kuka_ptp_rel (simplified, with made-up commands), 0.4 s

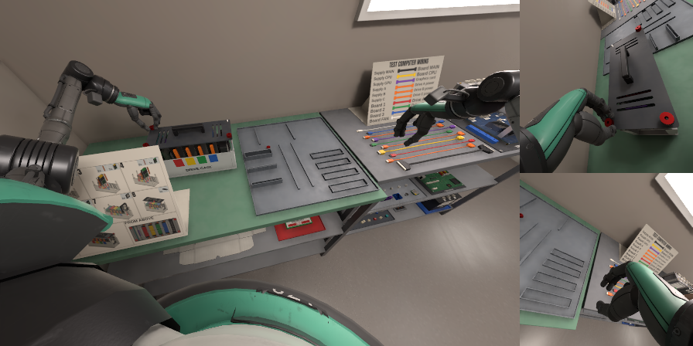R joints 52 38 -28 83 49 -79 3, 609 -274 236, 0 -1 -100, 96 27 -1, 28, tips 15 25 124, 24 68 125, 7 68 125, -10 40 66, -21 39 60. L joints 50 54 -7 42 74 -87 -70, 505 577 183, 1 1 -100, -78 62 0, 12, tips 17 -30 125, 25 -55 125, 7 -58 125, -10 -41 57, -22 -41 52. Torso joints 367. Base. Head 17 49. Camera 86 22 570, 61 19 -77, 28 -96 -1

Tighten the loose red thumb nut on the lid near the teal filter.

R: PTP_REL {A1 -0.06, A2 0.07, A3 0.03, A4 0.20, A5 0.00, A6 -0.05, A7 0.09}
L: PTP_REL {A1 -15.50, A2 3.46, A3 6.33, A4 17.47, A5 -1.31, A6 9.71, A7 24.29}
L: GRIP(20.5)
L: SET_thumb({thumb_x -0.5, thumb_y 6.1, thumb_z 0.5})
L: SET_index({index_x -0.6, index_y -7.2, index_z 0.2})
L: SET_middle({middle_x 0.0, middle_y -6.1, middle_z 0.5})
L: SET_ring({ring_x 0.5, ring_y 0.5, ring_z 1.5})
L: SET_little({little_x -0.3, little_y 0.6, little_z 1.3})
